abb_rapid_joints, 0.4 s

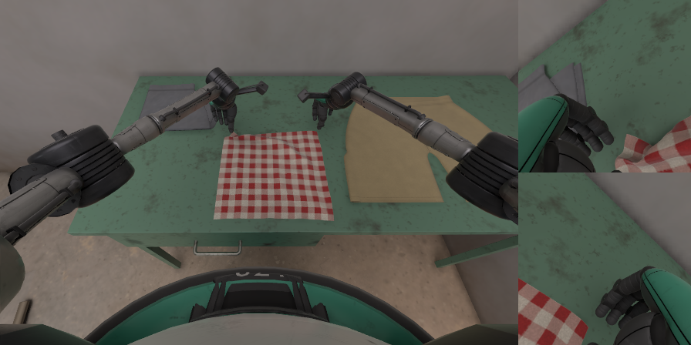R joints 57 28 -68 59 43 -48 33, 634 -198 877, -4 -3 -100, 100 6 -5, 28, tips 15 25 124, 21 68 125, 4 68 125, -12 69 121, -28 71 109. L joints 58 11 -65 50 30 -64 53, 619 96 876, -15 1 -99, -97 -20 14, 28, tips 15 -25 124, 21 -68 125, 4 -69 125, -13 -69 122, -28 -71 109. Torso joints 378. Base. Head 0 56. Camera 79 0 1422, 54 0 -84, 0 -100 0
T_ROB_R: MoveAbsJ [56.9,28.4,-68.2,58.6,42.7,-48.2,32.8], vmax, fine, tool0;
T_ROB_R: g_MoveTo 27.7;
T_ROB_R: Set_thumb [15.2,25.3,124.1];
T_ROB_R: Set_index [20.8,68.1,124.9];
T_ROB_R: Set_middle [4.0,67.9,124.9];
T_ROB_R: Set_ring [-12.3,68.8,121.2];
T_ROB_R: Set_little [-28.0,70.7,109.0];
T_ROB_L: MoveAbsJ [57.6,11.1,-65.3,50.4,29.6,-64.2,53.3], vmax, fine, tool0;
T_ROB_L: g_MoveTo 28.3;
T_ROB_L: Set_thumb [15.0,-25.2,124.1];
T_ROB_L: Set_index [20.9,-68.3,125.0];
T_ROB_L: Set_middle [4.2,-68.7,125.0];
T_ROB_L: Set_ring [-12.5,-69.2,121.8];
T_ROB_L: Set_little [-27.8,-70.8,109.1];
Set_torso [377.6];
Set_base [0.0,0.0,0.0];
Set_head [0.0,56.1];

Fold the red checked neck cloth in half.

T_ROB_R: MoveAbsJ [48.1,24.2,-48.2,60.7,31.7,-54.4,24.6], vmax, fine, tool0;
T_ROB_R: Set_thumb [15.3,25.3,124.1];
T_ROB_R: Set_index [20.8,68.2,124.9];
T_ROB_R: Set_middle [4.2,68.0,125.0];
T_ROB_R: Set_ring [-12.4,68.7,121.3];
T_ROB_R: Set_little [-28.0,70.5,109.0];
T_ROB_L: MoveAbsJ [50.3,7.3,-47.3,53.2,15.0,-68.1,46.3], vmax, fine, tool0;
T_ROB_L: g_MoveTo 28.2;
T_ROB_L: Set_thumb [15.2,-25.1,124.0];
T_ROB_L: Set_index [20.9,-68.4,124.9];
T_ROB_L: Set_middle [3.7,-69.3,125.0];
T_ROB_L: Set_ring [-12.5,-69.3,121.9];
T_ROB_L: Set_little [-27.7,-71.5,109.0];
Set_torso [338.3];
Set_base [0.1,-0.2,0.0];
Set_head [-0.1,55.9];
